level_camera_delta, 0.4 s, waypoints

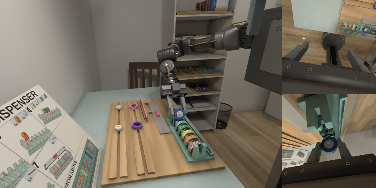R 142 302 543, 10 68 -73, 99 0 13, 44. L 226 -2 262, 0 100 0, -6 0 100, 110. Camera 389, -1 37 93, 100 4 0

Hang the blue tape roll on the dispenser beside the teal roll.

R500506500500500500486 L499500499500500500500
